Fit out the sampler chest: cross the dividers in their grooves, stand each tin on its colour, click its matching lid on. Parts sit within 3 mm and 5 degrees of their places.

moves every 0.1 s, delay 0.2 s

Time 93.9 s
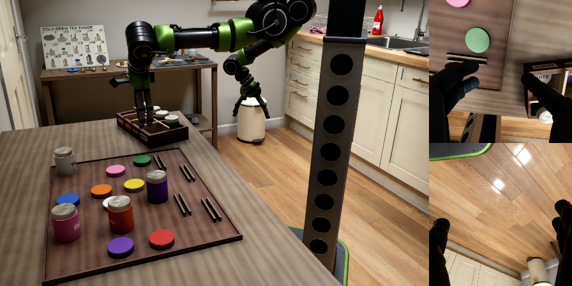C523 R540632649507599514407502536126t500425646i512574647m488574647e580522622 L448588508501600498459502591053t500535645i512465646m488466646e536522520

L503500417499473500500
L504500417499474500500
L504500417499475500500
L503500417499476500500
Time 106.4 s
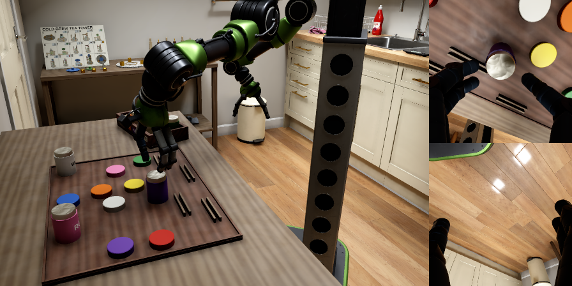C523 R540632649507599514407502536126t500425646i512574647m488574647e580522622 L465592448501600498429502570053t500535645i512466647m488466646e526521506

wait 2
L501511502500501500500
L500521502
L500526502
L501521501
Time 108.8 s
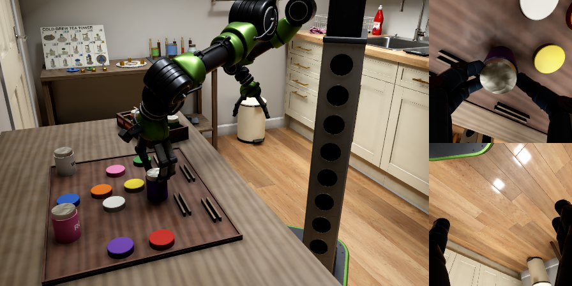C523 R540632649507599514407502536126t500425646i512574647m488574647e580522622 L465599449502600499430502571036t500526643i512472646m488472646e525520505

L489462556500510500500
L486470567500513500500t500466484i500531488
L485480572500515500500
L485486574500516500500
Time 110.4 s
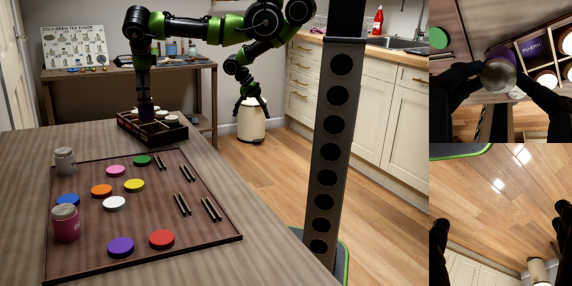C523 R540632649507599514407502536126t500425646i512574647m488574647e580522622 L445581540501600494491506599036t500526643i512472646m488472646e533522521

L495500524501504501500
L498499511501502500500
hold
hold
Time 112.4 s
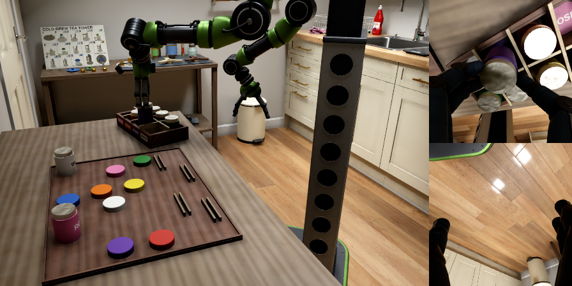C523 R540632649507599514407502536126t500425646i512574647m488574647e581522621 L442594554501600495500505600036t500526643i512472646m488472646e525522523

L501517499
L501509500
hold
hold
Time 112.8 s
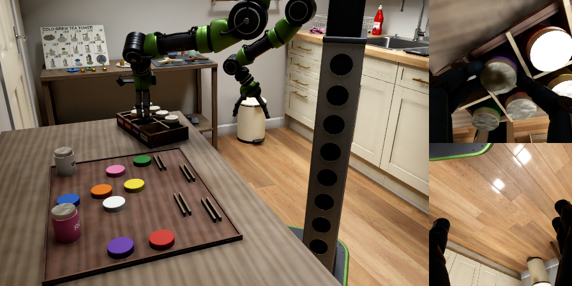C523 R540632650507599514407502536126t500425646i512574647m488574647e581522621 L442601554500600495500505600036t500526643i512472646m488472646e524521523

hold
L501500499499500500500t500475491i500524492m500524492
Lt500491498i500509498m500508498
Lt500501500i500499500m500499500
L501499500t500502500i500498500m500498500
Lt500503500i500497500m500497500
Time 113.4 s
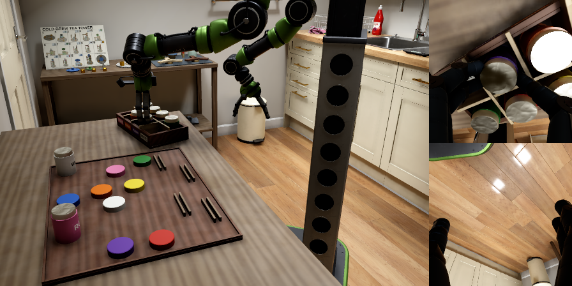C523 R540632649507599514407502536126t500425646i512574647m488574647e581522622 L442601554500600494500506600037t500526644i512472646m488472646e523521523

L500496499t500503500i500496500m500496500
L499486496500497500500t500505501i500496500m500495500
L495474490500493500500t500505501m500497500
L486465476501483500500t500504501
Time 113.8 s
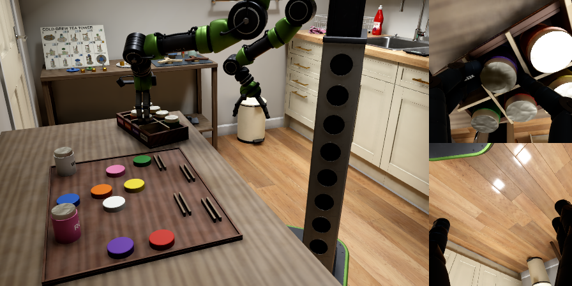C523 R540632649507599514407502536126t500425646i512574647m488574647e581522622 L442601554500600494500506600045t500530644i512468646m488468646e523521523

L477463460501472501500
L468469446501463500500
L464477439500459500500
L460486435500457500500t500501500
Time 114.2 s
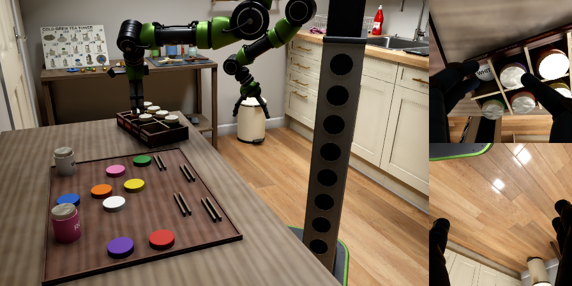C523 R540632650507599514407502536126t500425646i512574647m488574647e581522621 L435588543502600496472505596052t500535645i512466646m488466646e524522521

L460492434500456501500
L459496432500456501500
L459498432500457502500
L459501432499458502500
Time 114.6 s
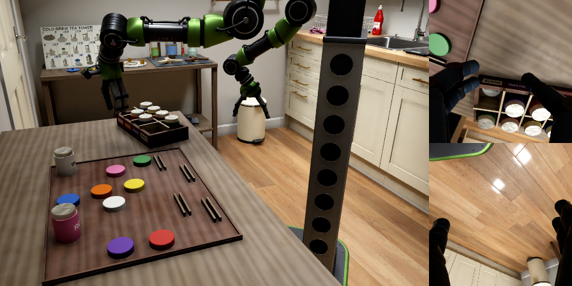C523 R540632649507599514407502536126t500425646i512574647m488574647e581522622 L422585523504600498433504574052t500535645i512466646m488466646e519521519

L460504432499459502500
L461508435499461501500
L464511439499465501500
L472515453499473501500
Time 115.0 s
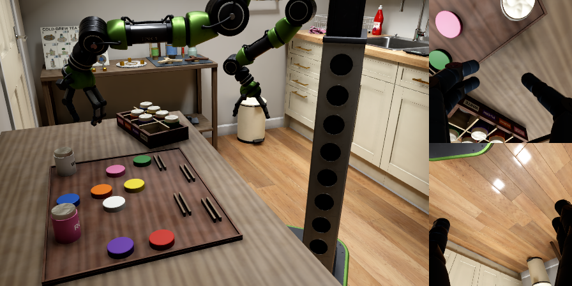C523 R540632649507599514407502536126t500425646i512574647m488574647e581522621 L406586497503600500404503526052t500535645i512466646m488466646e505516513

L481517468499482501500
L491513485499491501500
L497506494
hold
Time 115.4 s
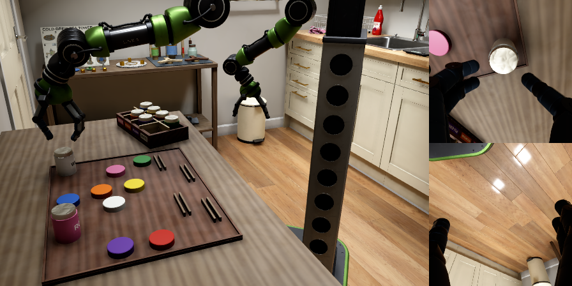C523 R540632649507599514407502536126t500425646i512574647m488574647e581522621 L398591484503600501400503501052t500535645i512466646m488466646e494511507

hold
hold
hold
hold
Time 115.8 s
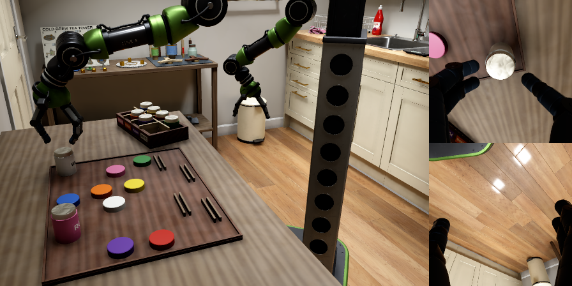C523 R540632649507599514407502536126t500425646i512574647m488574647e581522621 L398592483502600500400502500052t500535645i512466646m488466646e494511507

L501511501
L500522501
L500526501
L500522501
L501512500
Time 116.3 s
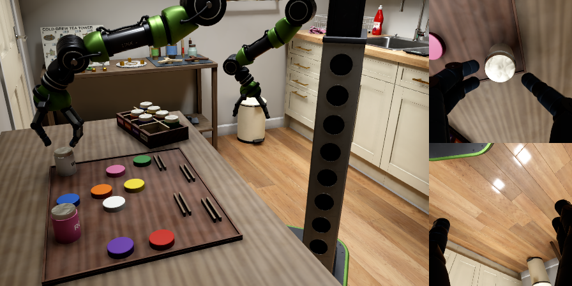C523 R540632649507599514407502536126t500425646i512574647m488574647e581522621 L397597483502600500400502500052t500535645i512466646m488466646e491509507

L502505501
hold
hold
hold
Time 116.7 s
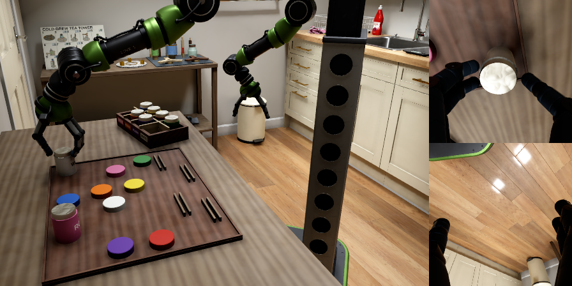C523 R540632649507599514407502536126t500425646i512574647m488574647e581522621 L397601484502600500400502500052t500535645i512466646m488466646e489508506

L501499500
hold
Lt500492500i500508500m500508500
Lt500496500i500503500m500503500
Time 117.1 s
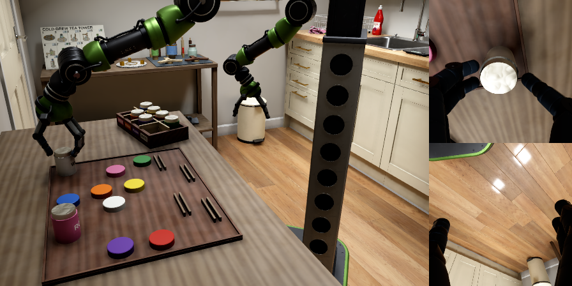C523 R540632649507599514407502536126t500425646i512574647m488574647e581522621 L397601484502600500400502500052t500535645i512466646m488466646e489508506

Lt500484497i500512498m500512498
Lt500500501i500505500m500504500
Lt500500501i500501500m500500501
Lt500485496i500511498m500511498
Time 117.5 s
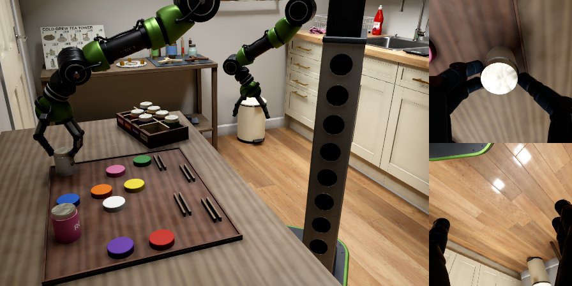C523 R540632649507599514407502536126t500425646i512574647m488574647e581522621 L397601484502600500400502500041t500530645i512472646m488472646e489508506

Lt500469487i500522493m500522493
Lt500462481i500530489m500530489
L502492502t500466483i500529489m500529489
L504480503499502501500t500466484i500531489m500530489
L511466511499507501500t500467485
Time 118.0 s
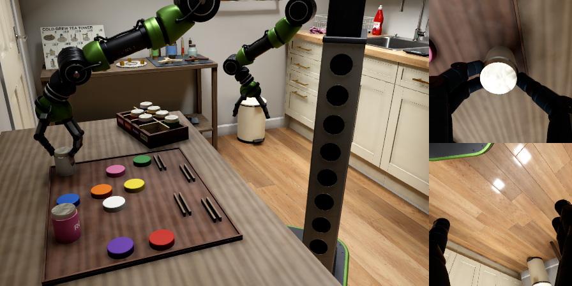C523 R540632649507599514407502536126t500425646i512574647m488574647e581522621 L397601484502600500400502500037t500526644i512472646m488472646e489508506

L522456523500515500500t500468485i500530489
L535455537500525499500
L544463548500533499500
L551475555500539499500
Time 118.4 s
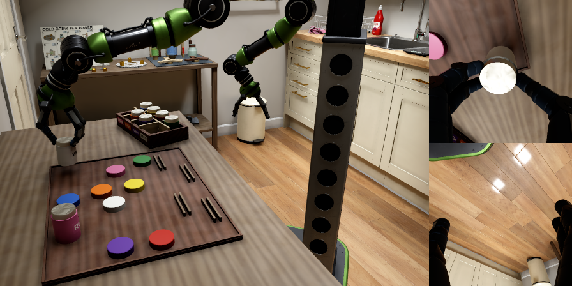C523 R540632649507599514407502536126t500425646i512574647m488574647e581522621 L401590488502600499401502511036t500526644i512472646m488472646e502515511

L553485557500542499500
L553491558500544499500
L553496558500544498500t500469486m500529489
L552499557500544498500
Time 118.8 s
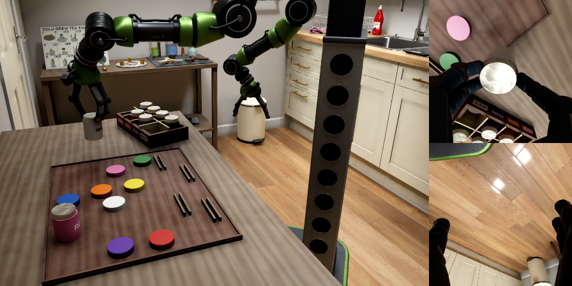C523 R540632649507599514407502536126t500425646i512574647m488574647e581522621 L416582504502600498412503547036t500526644i512472646m488472646e515520516

L551500556500545499500
L549500553500544499500
L547500550500543499500
L541500543500537499500
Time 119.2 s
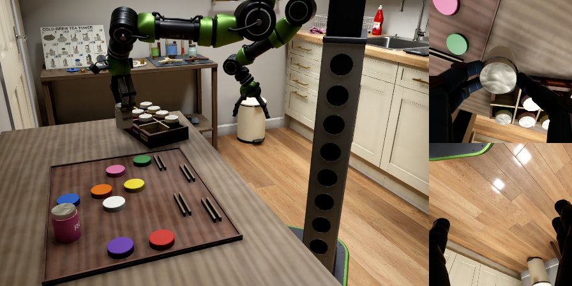C523 R540632649507599514407502536126t500425646i512574647m488574647e581522622 L436581525501600495453505588037t500526644i512472646m488472646e531522520

L532501534501530499500
L521500523501520499500
L511500512
hold
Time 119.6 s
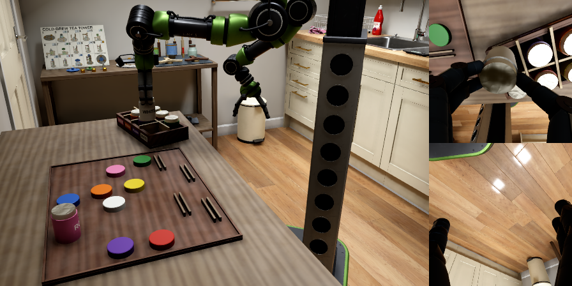C523 R540632650507599514407502536126t500425646i512574647m488574647e580522622 L449581539499600494494506600037t500526644i512472646m488472646e537522520

L502500501
hold
hold
hold
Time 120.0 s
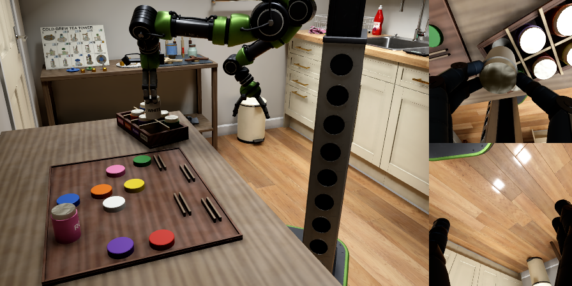C523 R540632649507599514407502536126t500425646i512574647m488574647e581522622 L451581541500600495499505600037t500526644i512472646m488472646e537522520

L501510500
L501521500
L501532500
L501536499
L501536499
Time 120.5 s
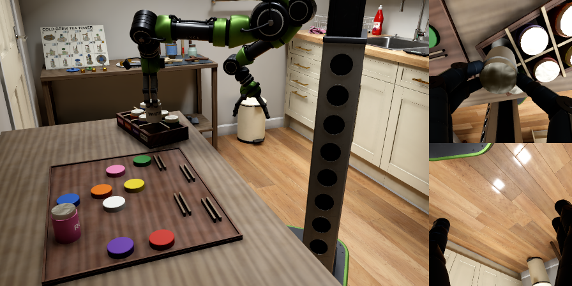C523 R540632649507599514407502536126t500425646i512574647m488574647e581522622 L451587541500600495499505600037t500526644i512472646m488472646e537522520

L501533499499500500500
L501525500
L501517500
L501508500
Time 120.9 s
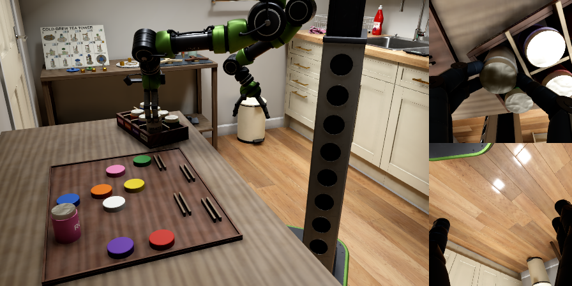C523 R540632649507599514407502536126t500425646i512574647m488574647e581522622 L451599541500600494499506600037t500526644i512472646m488472646e535522521

L501503500
hold
hold
L501500500t500476492i500523493m500523493
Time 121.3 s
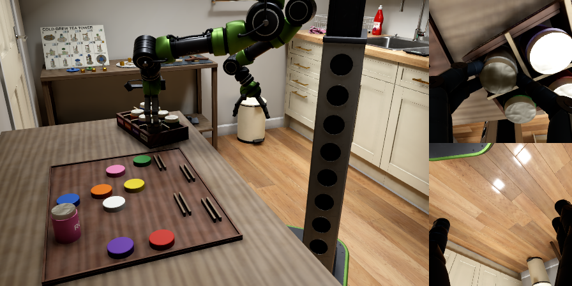C523 R540632649507599514407502536126t500425646i512574647m488574647e581522622 L451601541500600494499506600037t500526644i512472646m488472646e534522521

Lt500492498i500508498m500508498
Lt500501500i500499500m500499500
Lt500502500i500498500m500498500
L501499499t500503500i500497500m500497500
L501496499t500503500i500496500m500496500
L501485498t500506501i500495500m500495500
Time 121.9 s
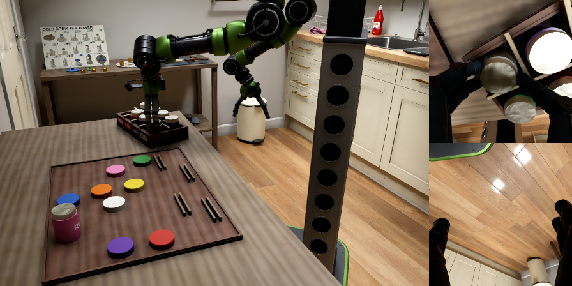C523 R540632649507599514407502536126t500425646i512574647m488574647e580522622 L451601541500600494499506600042t500528644i512470646m488470646e534522521

L500470497500499500500t500506501i500497500m500497500
L499451489500495500500
L497439480500491500500
L494436465500484500500
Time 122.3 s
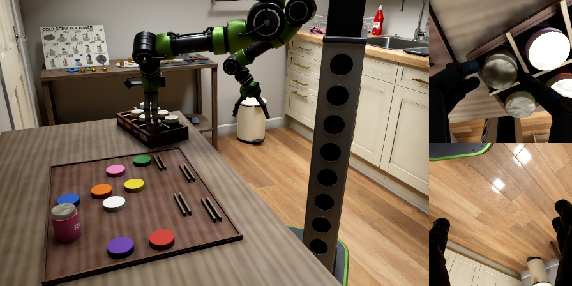C523 R540632649507599514407502536126t500425646i512574647m488574647e581522622 L451595541500600494499506600051t500534645i512466646m488466646e536522520

L491440452501478500500
L488451439501473500500
L486462431500469500500
L486474425500468500500
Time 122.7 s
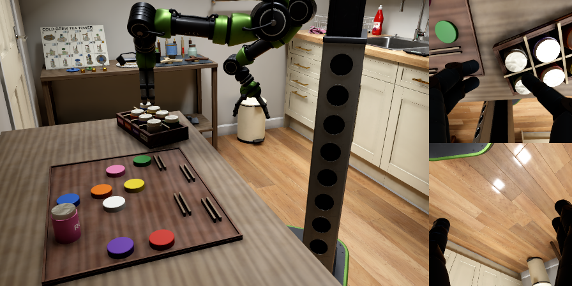C523 R540632650507599514407502536126t500425646i512574647m488574647e580522622 L448574528501600495479505598053t500535645i512466646m488466646e537522520

L486483421500467500500
L485490419500468500500
L485495419499468500500
L484498419499469500500
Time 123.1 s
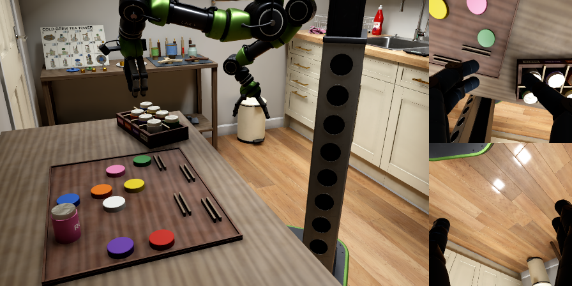C523 R540632649507599514407502536126t500425646i512574647m488574647e580522622 L443566507502600497449504586053t500535645i512466646m488466646e533522519

L485499419499470501500
L484500419499472501500
L485500419499474501500
L484500419499475501500
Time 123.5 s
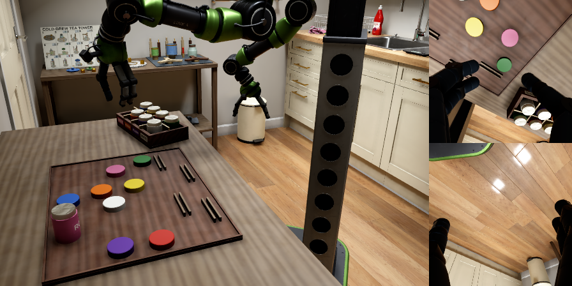C523 R540632649507599514407502536126t500425646i512574647m488574647e580522622 L438564479503600498421504561053t500535645i512466646m488466646e523521513

L485499419499476501500
L485499419499477501500
L485499419499478501500
L485499422499479501500
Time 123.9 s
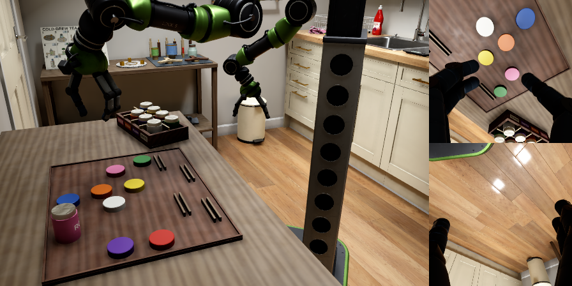C523 R540632649507599514407502536126t500425646i512574647m488574647e581522622 L432565451503600499406503535053t500535645i512466646m488466646e513517500

L486499426499481501500
L489499440499485501500
L492499455499489501500
L496499475
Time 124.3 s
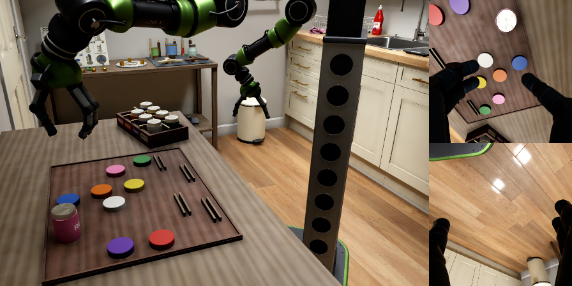C523 R540632649507599514407502536126t500425646i512574647m488574647e581522622 L426565424503600500401503510053t500535645i512466646m488466646e502508485

L498498489
hold
hold
hold
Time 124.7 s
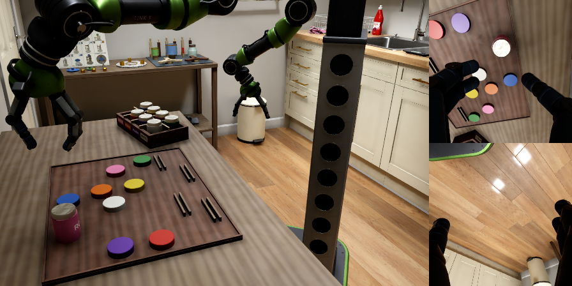C523 R540632649507599514407502536126t500425646i512574647m488574647e580522622 L424565412502600500400502500053t500535645i512466646m488466646e498502476

hold
hold
hold
L502499501
hold
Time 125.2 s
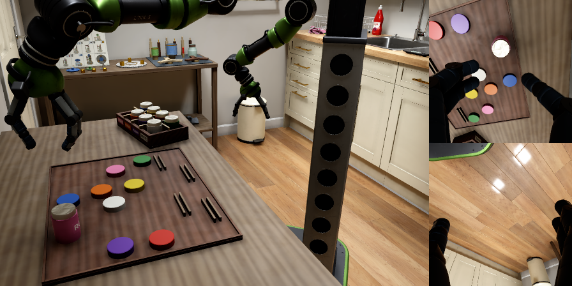C523 R540632649507599514407502536126t500425646i512574647m488574647e581522622 L424565412502600500400502500053t500535645i512466646m488466646e498502477

hold
R501502501 L502501501
R501507500e500507500 L501506501e500507500
R501515500e500516500 L501514501e500516500
R501523500e500524500 L501523501e500523500
R501530501e497526501 L501529501e500526500
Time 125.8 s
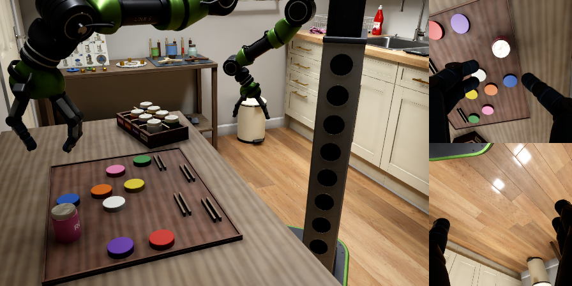C523 R540635649507599514407502536126t500425646i512574647m488574647e580524622 L424567412502600500400502500053t500535645i512466646m488466646e498504477

R501531501e496527502 L501530501e500526499
R501530501e497527501 L501529500e500526499
R501528500e499527501 L501527500e500526499
R500526500e500527500 L502525500e500526500
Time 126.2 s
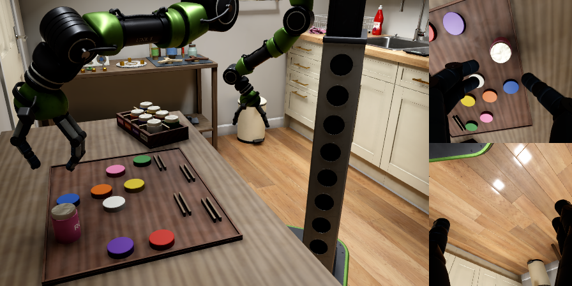C523 R540644649507599514407502536126t500425646i512574647m488574647e579531622 L424576412502600500400502500053t500535645i512466646m488466646e498511477

R500526500e500526500 L502524501e500526500
R501525501e500526500 L502524501e500526500
R501525501e501526500 L501523501e500526500
R501521501e504526498 L501519501e500526500
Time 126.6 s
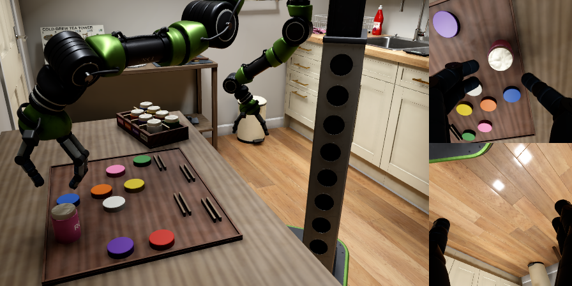C523 R540653649507599514407502536126t500425646i512574647m488574647e579540622 L424585412502600500400502500053t500535645i512466646m488466646e498520477

R501513500e505520498 L501512500e500520500
hold
hold
hold
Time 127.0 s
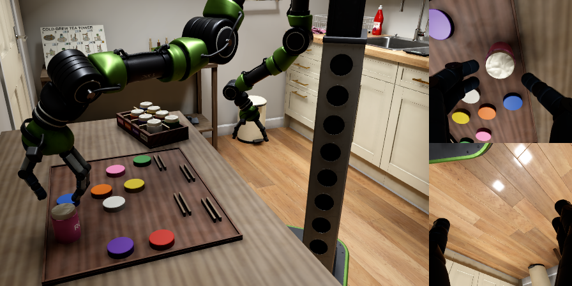C523 R540660649507599514407502536126t500425646i512574647m488574647e581550621 L424592412502600500400502500053t500535645i512466646m488466646e498530477

R501501501
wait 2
L501506501
L501517501500499500500
L501524502
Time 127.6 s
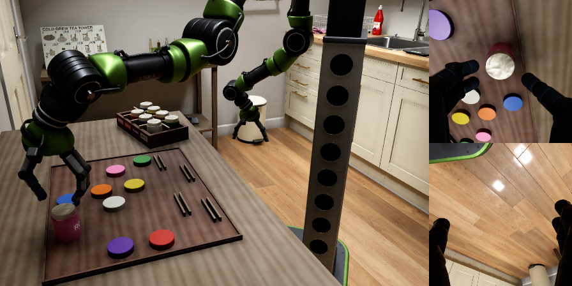C523 R540660649507599514407502536126t500425646i512574647m488574647e581550622 L424592412502600500400502500053t500535645i512466646m488466646e498530477

L501523501
L501516501
hold
hold
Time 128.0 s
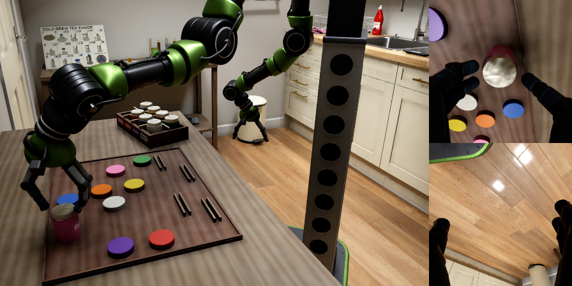C523 R540660649507599514407502536126t500425646i512574647m488574647e581550621 L424600412502600500400502500053t500535645i512466646m488466646e497529476

hold
Lt500495500i500505500m500505500
Lt500496500i500503500m500503500
Lt500489498i500508499m500508499
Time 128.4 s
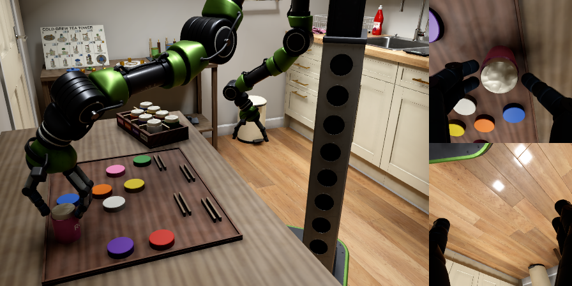C523 R540660649507599514407502536126t500425646i512574647m488574647e581550621 L424601412502600500400502500052t500535645i512466646m488466646e497529476

Lt500497500i500503500m500503500
Lt500496500i500504500m500504500
Lt500493499i500506499m500506499
Lt500477492i500518495m500518495
Lt500465483i500528490m500528490
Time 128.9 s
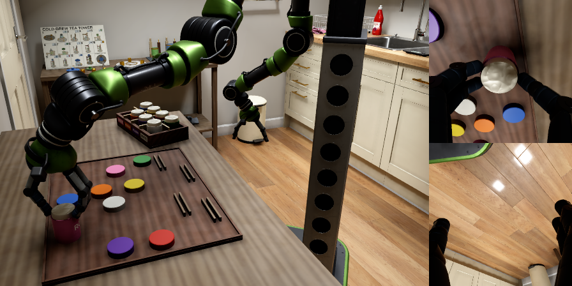C523 R540660649507599514407502536126t500425646i512574647m488574647e581550622 L424601412502600500400502500041t500529645i512471646m488472646e497529476

L501496501t500464482i500530489m500529489
L501484503t500465483i500532489m500531489
L501470509500502501500t500466484i500532488
L501456524500506501500
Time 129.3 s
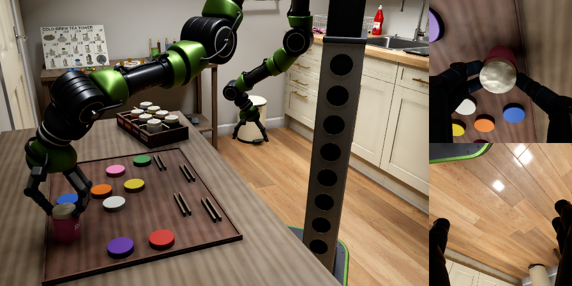C523 R540660649507599514407502536126t500425646i512574647m488574647e581550622 L424600413502600500400502500036t500525643i512471646m488472646e497529476

L501451542500510500500t500467484
L500455559500514499500
L501464570500518499500
L501475577501520499500t500467485i500531489m500529489
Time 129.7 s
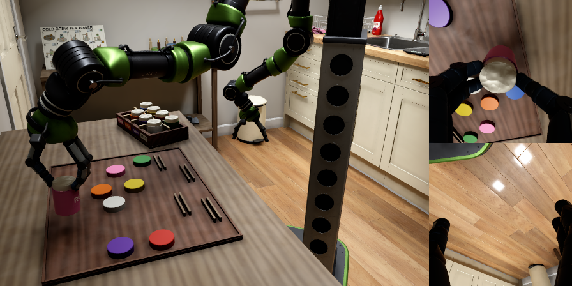C523 R540660649507599514407502536126t500425646i512574647m488574647e581550621 L423585424501600499400502509036t500525643i512471646m488473646e501535484

L501483581501522499500
L500490582501523499500
L501495583501524499500
L501498583501525500500
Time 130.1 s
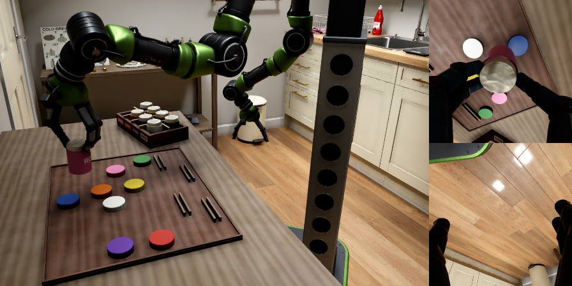C523 R540660649507599514407502536126t500425646i512574647m488574647e581550622 L423578451502600498406503534036t500525643i512471646m488473646e506542497

L501499583500526500500
L500499583500526500500t500468486
L500499583500527499500
L501500583501527499500
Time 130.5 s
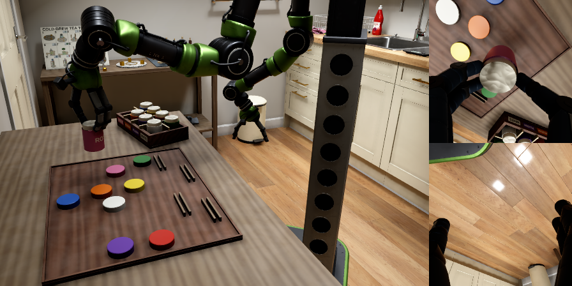C523 R540660649507599514407502536126t500425646i512574647m488574647e581550621 L423577479502600497420503560036t500525643i512471646m488473646e511545507

L501500582501528499500
L501500582501529500500
L500499582501529500500
L500499582500529500500
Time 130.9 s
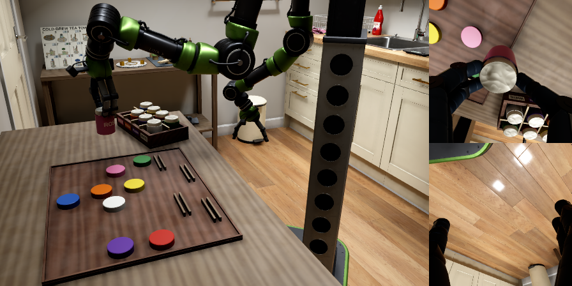C523 R540660649507599514407502536126t500425646i512574647m488574647e581550621 L424578504502600496440504580036t500525643i512471646m488473646e512546513

L500499582500529500500
L500499582500529500500
L500499582501528500500
L500499582501527499500
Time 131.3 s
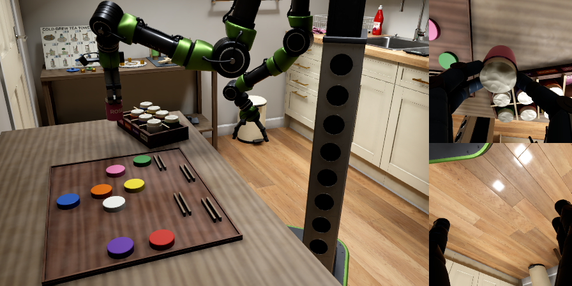C523 R540660649507599514407502536126t500425646i512574647m488574647e581550621 L423578532501600495471505596036t500525643i512471646m488473646e511546519

L501500581501527499500
L501500579500526500500
L501503573500523500500
L501507558500518500500
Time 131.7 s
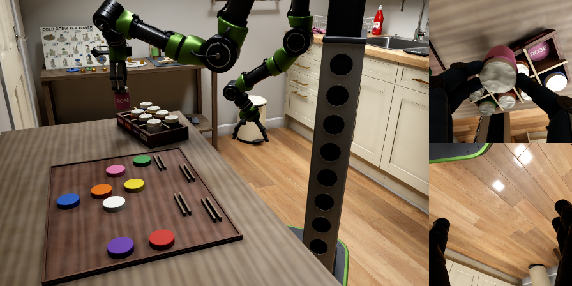C523 R540660650507599514407502536126t500425646i512574647m488574647e581550621 L423578564500600495508505600036t500525643i512471646m488473646e503543529

L501510540501512500500
L501508521
hold
hold
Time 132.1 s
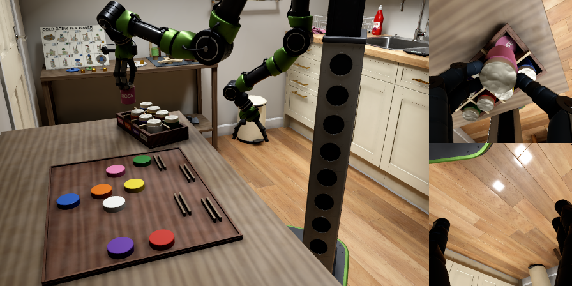C523 R540660650507599514407502536126t500425646i512574647m488574647e581550621 L424581580499600494525506597036t500525643i512471646m488473646e499541535

hold
hold
hold
L500499499
